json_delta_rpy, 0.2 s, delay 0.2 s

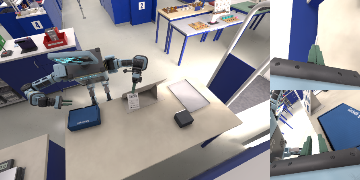R 409 -194 156, 4 92 -40, 96 -14 -23, 20. L 648 342 387, 71 -43 -55, -57 10 -81, 0. Base. Camera 1198 238 1065, -63 14 -76, 27 96 -5

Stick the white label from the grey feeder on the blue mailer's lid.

{"base": {"forward": -2.1, "left": -6.5, "turn_left": -0.3}}
